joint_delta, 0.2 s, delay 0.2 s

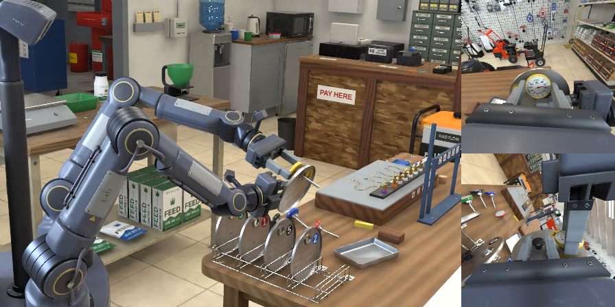R joints -29 35 -19 101 146 36 -53, 645 -5 244, 83 54 -10, 26 -23 94, 25. L joints -6 33 13 77 40 26 96, 658 -12 302, 60 -72 -35, -80 -58 -17, 52. Torso joints 421. Camera 157 -1431 793, 22 93 -29, 98 -22 3

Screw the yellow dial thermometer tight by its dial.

R499500499500501500499476 L510500516504493492439515
